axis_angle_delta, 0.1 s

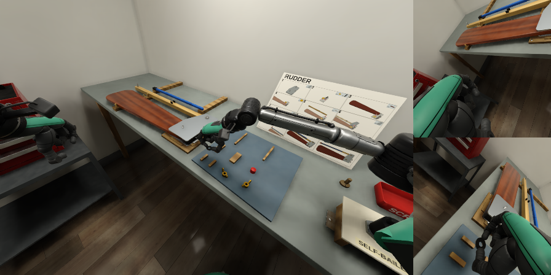R 504 -147 70, 2 1 -100, 76 64 2, 8, tips 18 30 107, 18 62 108, 6 43 67, -9 41 60, -21 40 54. L 505 266 152, 0 0 -100, -100 1 0, 28, tips 16 -17 107, 16 -76 108, 6 -43 74, -10 -40 66, -22 -39 60. Base. Head -15 33. Camera 142 -24 442, 74 -22 -64, -26 -96 3

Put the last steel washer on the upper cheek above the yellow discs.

right position: 4.4 1.6 0.6; rotation: 0.00 0.00 -1.00 4.5; gripper: 0.4; thumb: 0.0 0.1 -0.1; index: 0.1 -0.4 -0.2; middle: 0.0 0.0 0.0; ring: 0.0 0.0 0.0; little: 0.0 0.0 0.1
left position: 0.0 0.0 -0.1; rotation: 0.21 0.30 0.93 0.1; gripper: 2.8; thumb: 0.0 0.0 0.0; index: 0.0 0.1 0.0; middle: 0.0 0.0 0.0; ring: 0.0 0.0 0.0; little: 0.0 0.0 0.0
base: 0.0 0.0 0.0
